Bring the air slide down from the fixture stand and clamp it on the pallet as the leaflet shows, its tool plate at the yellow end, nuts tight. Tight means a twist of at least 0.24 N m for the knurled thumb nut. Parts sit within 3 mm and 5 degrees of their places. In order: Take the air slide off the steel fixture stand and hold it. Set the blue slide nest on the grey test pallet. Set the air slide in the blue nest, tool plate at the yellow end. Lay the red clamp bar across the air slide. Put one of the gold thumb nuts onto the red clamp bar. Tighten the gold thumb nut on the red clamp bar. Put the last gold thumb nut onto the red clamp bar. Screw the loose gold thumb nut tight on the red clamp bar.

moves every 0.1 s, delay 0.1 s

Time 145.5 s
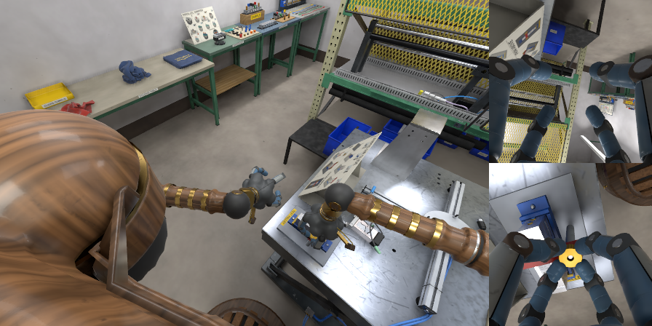C550 R568699321500600500409500542024t500479678i521500678m500522677r478500678e644608253 L527674365547558567429570490072t500546679i546500679m500455678r455500679e390631330

R500499499500510500500
hold
Rt500517491i475503485m497477487r524497486
R500499499501502500500t500515492i477503487m497479489r521497488
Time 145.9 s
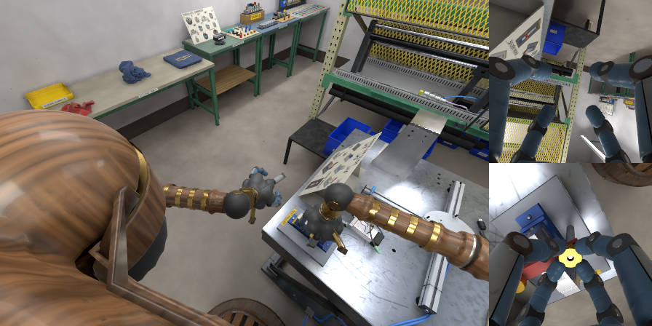C550 R568699321500600499413500550024t500478678i521500678m500522677r478499678e643609252 L527674365547558567429570490072t500546679i546500679m500455678r455500679e391631330

R500499499501513500500t500516490i475503485m497478487r523497486
R500499499500525500500t500519489i472503483m497475485r526498484e497512495
R500500499500530500500t500521487i470502480m498472482r529498481
R500499499500531500500t500522487i468502479m498470481r531498480
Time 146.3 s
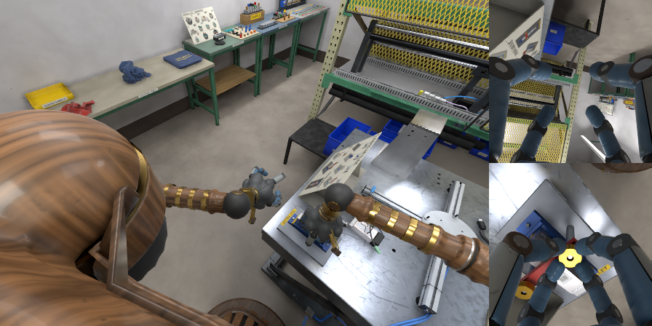C550 R568699321500600500433500574024t500479678i521501678m499522678r478499678e642614250 L527674365547558567429570490072t500546679i546500679m500455678r455500679e391631330

R500499499500531500500
R500499499500531500500e495516493
R501499499501531500500
R501499499501531500500
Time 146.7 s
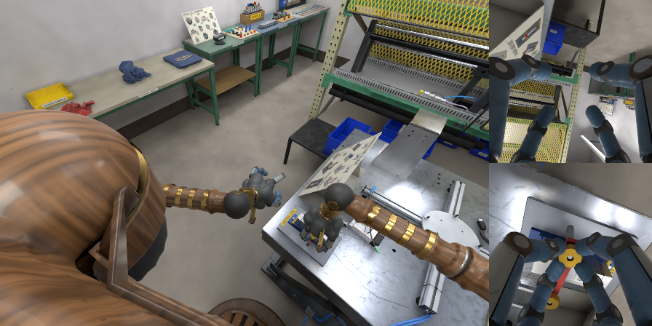C550 R568699321500600500474500597024t500479678i521501678m499522677r478498678e640622246 L527674365547558567429570490072t500546679i546500679m500455678r455500679e391631330

R501499499500531500500e492517493
R500499499500531500500t500520488i471501481m498473483r528499482
R500499499500531500500t500515491i477501486m498479488r522499487
R500499499500531500500e490517493
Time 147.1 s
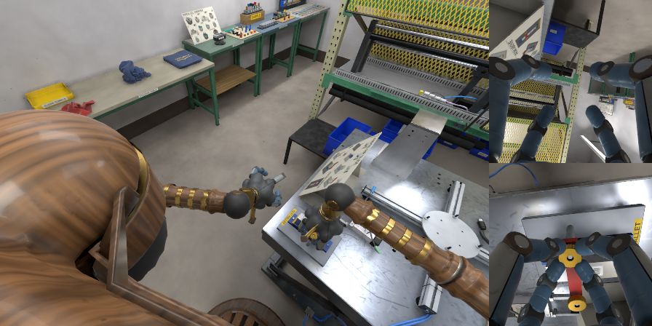C550 R568699321500600500521500598024t500479678i521500678m501522677r478500678e636630242 L527674365547558567429570490072t500546679i546500679m500455678r455500679e391631330

R500499499500531500500t500518490i474503484m497476486r525497485
R500499499500531499500t500520488i471504481m495473483r529496482
R500499499500531499500t500522486i468505478m494470480r531495479e489517493
R500499499501531500500i468507478m492470480r531493479
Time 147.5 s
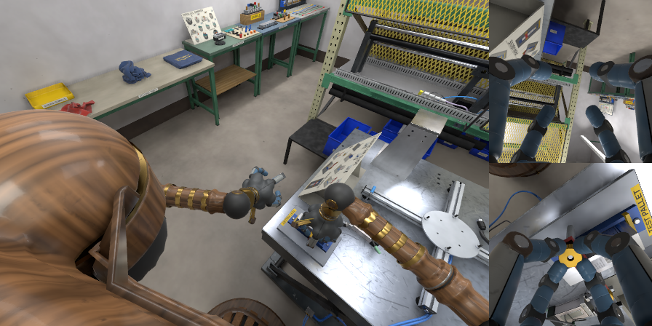C550 R568699321500600499563501578023t500479678i521497678m504522677r478503678e631638239 L527674365547558567429570490072t500546679i546500679m500455678r455500679e391631330

R501499499501532500500m491470481r531491480
R501499499500530500500i468509479r531490480e487516494
R501499499500519499500t500522487i470512479m488471481r531486480
Ri471515480m486472481r531483479
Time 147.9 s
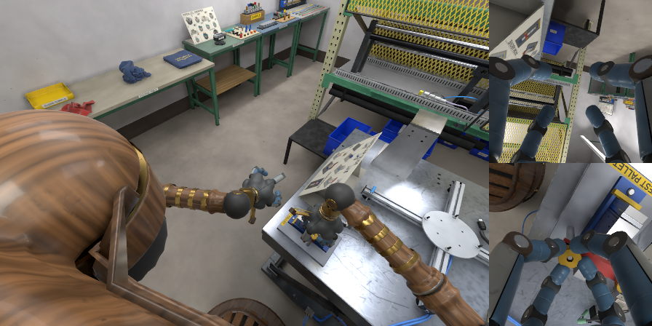C550 R568699321500600499588500548021t500479677i518493676m507520677r478508677e626644236 L527674365547558567429570490072t500546679i546500679m500455678r455500679e391631330

Ri472517481m484472481r531480479
Ri472518481m483472481r532479479
Rt500517491i477511486m491477486r527486484
Rt500506497i492504496m496492496r509496496
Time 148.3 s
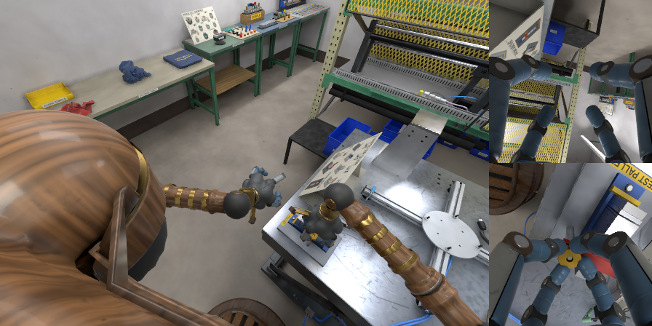C550 R568699321500600500588500547022t500479678i519493677m506520677r478507678e626644236 L527674365547558567429570490072t500546679i546500679m500455678r455500679e391631330

R501498497t500499500i500499500m500501500r500501500
Ri501500500r499500500
R501497498t500498500i501501500m499502500r498499500
R501486498t500498499i501501499m499502499r497499499e513484509
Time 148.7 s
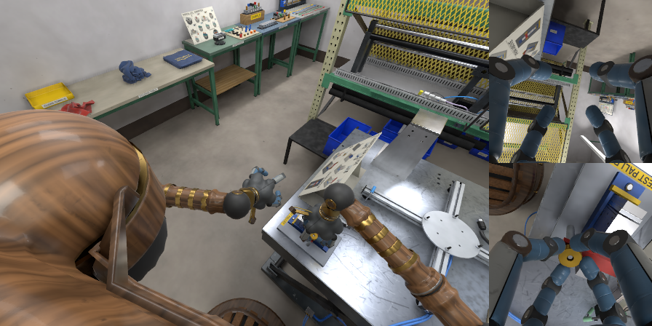C550 R568698321500600500588500547027t500476678i522492678m508523677r476508678e626644236 L527674365547558567429570490072t500546679i546500679m500455678r455500679e391631330

R502475498t500496499i505503499m498504500r495498500e525467515
R511470494501500500500t500495500i507505500m496505501r495496501e529463508
R521471489503500499500t500496501i507505502m495505502r496494501e533463496
R533475483509499494500i505505502m495503501r498495501e537464479
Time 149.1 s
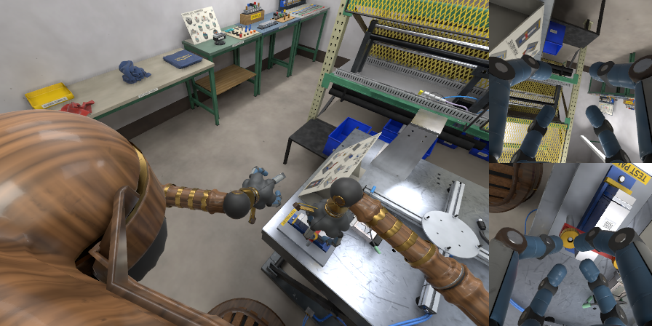C550 R573687319502600503589497546036t500472678i527497677m504527678r472504678e639629238 L527674365547558567429570490072t500546679i546500679m500455678r455500679e391631330

R541480477516499488500t500496501i505503501m497505501r496497500e535473461
R544484475520500486500t500491501i510502501m498510501r491498501e529482448
R543488475521500485500t500490500i510501500m499511500r490499500e524486443
R543490476521500485500m499508500e520486441
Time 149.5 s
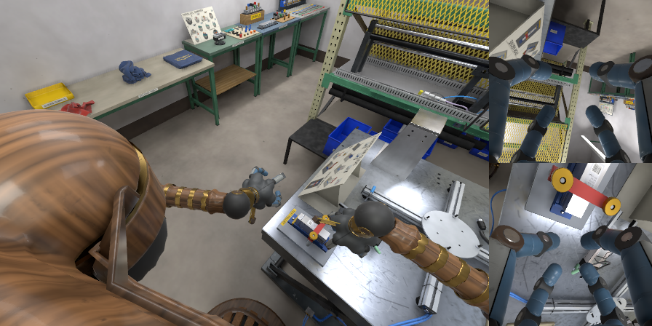C550 R592680311521593530585467541052t500464679i536500679m500536679r464500679e651620217 L527674365547558567429570490072t500546679i546500679m500455678r455500679e390631330

R544492477522500485500i504500500e515485438
R544493477522500484500e511485436
R542494477521500485500e505486437
R538495479518500487500e501487443
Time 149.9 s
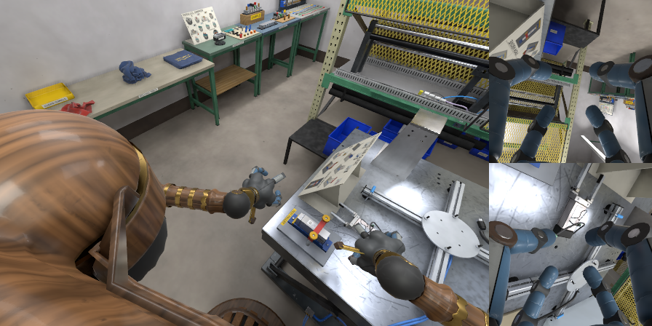C550 R611676302540572557574438526059t500461679i539500679m500540679r461500679e656613189 L527674365547558567429570490072t500546679i546500679m500455678r455500679e390631330

R534496482514500489500e498489451
R526497487509500493500e498490465
R519498490504500497500e500488478
R510499495
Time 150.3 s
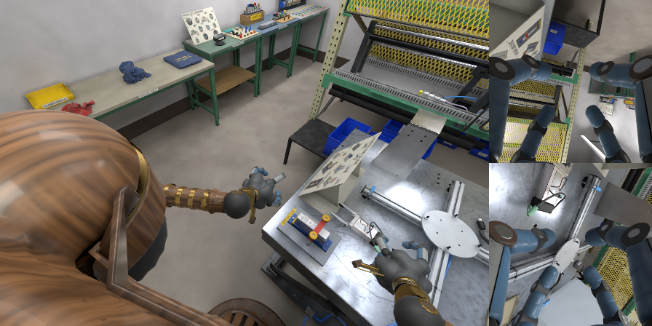C550 R623674297547558567567427516059t500461679i539500679m500540679r461500679e656609173 L527674366547558567429570490072t500546679i546500679m500455678r455500679e390631331

R503499498
hold
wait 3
R499499500
hold
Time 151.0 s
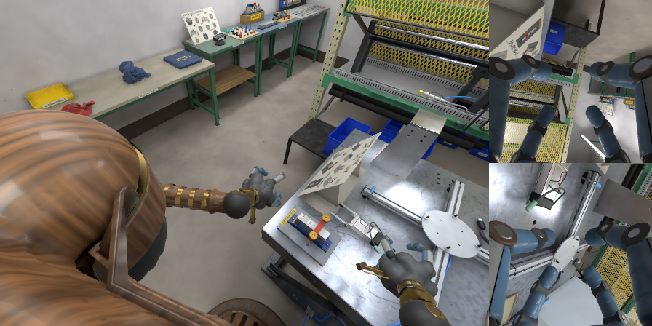C550 R624674296547558567567427516059t500461679i539500679m500540679r461500679e656608172 L527674365547558567429570490072t500546679i546500679m500455678r455500679e390631331

hold
hold
hold
hold
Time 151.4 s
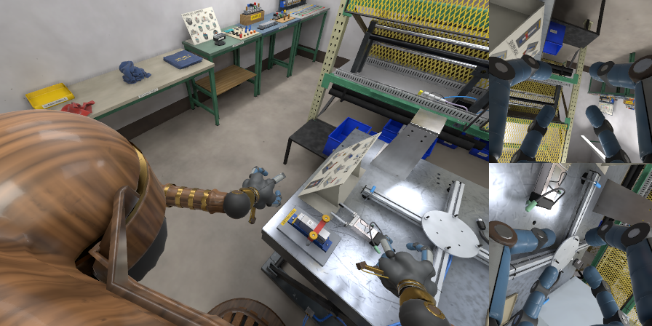C550 R624674296547558567567427516059t500461679i539500679m500540679r461500679e656608172 L527674365547558567429570490072t500546679i546500679m500455678r455500679e390631331

hold
hold
hold
hold
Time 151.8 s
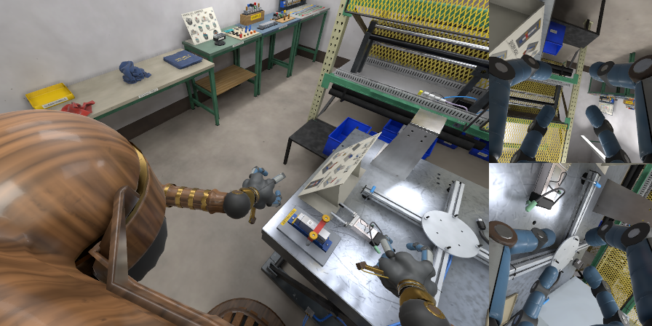C550 R624674296547558567567427516059t500461679i539500679m500540679r461500679e656608172 L527674365547558567429570490072t500546679i546500679m500455678r455500679e390631331

done
